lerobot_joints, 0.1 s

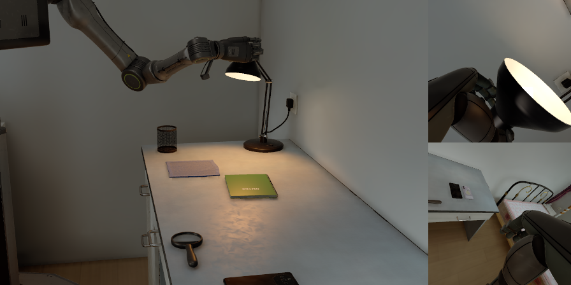R joints 31 50 98 46 -88 14, 688 -496 389, 0 0 -100, 100 0 0, 114, tips 18 -13 147, 25 124 148, 5 125 149, -15 125 145, -33 123 122. L joints 25 30 92 -52 -81 -27, 635 673 417, -30 95 -1, -95 -30 5, 53, tips 18 -20 148, 25 -90 149, 5 -91 149, -15 -86 145, -32 -104 130. Torso joints 936. Camera 1739 -1143 655, -55 79 -27, 82 57 0
{"right_j1.pos": 30.5, "right_j2.pos": 49.7, "right_j3.pos": 98.0, "right_j4.pos": 45.7, "right_j5.pos": -87.9, "right_j6.pos": 14.4, "right_grip.pos": 100, "right_thumb_x.pos": 17.7, "right_thumb_y.pos": -12.6, "right_thumb_z.pos": 147.0, "right_index_x.pos": 25.1, "right_index_y.pos": 124.1, "right_index_z.pos": 148.4, "right_middle_x.pos": 4.7, "right_middle_y.pos": 124.6, "right_middle_z.pos": 149.1, "right_ring_x.pos": -14.9, "right_ring_y.pos": 125.1, "right_ring_z.pos": 144.7, "right_little_x.pos": -33.4, "right_little_y.pos": 122.9, "right_little_z.pos": 122.4, "left_j1.pos": 24.6, "left_j2.pos": 29.6, "left_j3.pos": 91.7, "left_j4.pos": -51.9, "left_j5.pos": -81.4, "left_j6.pos": -27.3, "left_grip.pos": 46, "left_thumb_x.pos": 18.0, "left_thumb_y.pos": -20.5, "left_thumb_z.pos": 148.3, "left_index_x.pos": 24.9, "left_index_y.pos": -90.1, "left_index_z.pos": 149.4, "left_middle_x.pos": 4.9, "left_middle_y.pos": -91.4, "left_middle_z.pos": 149.2, "left_ring_x.pos": -14.9, "left_ring_y.pos": -86.5, "left_ring_z.pos": 144.7, "left_little_x.pos": -32.2, "left_little_y.pos": -103.6, "left_little_z.pos": 130.4, "t1.pos": 935.6}

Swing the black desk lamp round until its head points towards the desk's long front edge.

{"right_j1.pos": 30.5, "right_j2.pos": 49.7, "right_j3.pos": 97.8, "right_j4.pos": 45.7, "right_j5.pos": -87.8, "right_j6.pos": 14.3, "right_grip.pos": 100, "right_thumb_x.pos": 17.7, "right_thumb_y.pos": -12.6, "right_thumb_z.pos": 147.0, "right_index_x.pos": 25.1, "right_index_y.pos": 124.1, "right_index_z.pos": 148.4, "right_middle_x.pos": 4.7, "right_middle_y.pos": 124.6, "right_middle_z.pos": 149.1, "right_ring_x.pos": -14.9, "right_ring_y.pos": 125.1, "right_ring_z.pos": 144.7, "right_little_x.pos": -33.4, "right_little_y.pos": 122.9, "right_little_z.pos": 122.4, "left_j1.pos": 25.7, "left_j2.pos": 27.1, "left_j3.pos": 91.6, "left_j4.pos": -54.4, "left_j5.pos": -81.7, "left_j6.pos": -28.2, "left_grip.pos": 53, "left_thumb_x.pos": 18.0, "left_thumb_y.pos": -14.5, "left_thumb_z.pos": 148.3, "left_index_x.pos": 24.9, "left_index_y.pos": -95.2, "left_index_z.pos": 149.4, "left_middle_x.pos": 4.9, "left_middle_y.pos": -97.4, "left_middle_z.pos": 149.2, "left_ring_x.pos": -14.8, "left_ring_y.pos": -93.5, "left_ring_z.pos": 144.7, "left_little_x.pos": -32.2, "left_little_y.pos": -107.6, "left_little_z.pos": 129.4, "t1.pos": 935.6}
